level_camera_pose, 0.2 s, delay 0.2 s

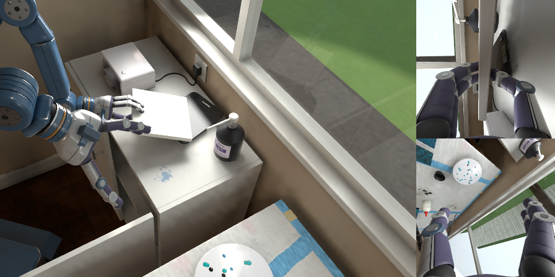R -98 591 414, 66 74 8, 21 -29 94, 126, tips 0 -75 146, 12 74 147, -12 74 147. L -149 946 878, 97 20 13, -20 98 -4, 10, tips 0 13 143, 12 -14 145, -12 -14 145. Camera 1401, 7 77 63, 100 -9 0
R476648354566574508521471594126t500500500i500500500m500500500 L463736469597520513480598496010t500500500i500500500m500500500

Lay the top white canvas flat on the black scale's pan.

R476647354567574508520471594126 L479739482594523526478597493000t500483493i500518491m500518491
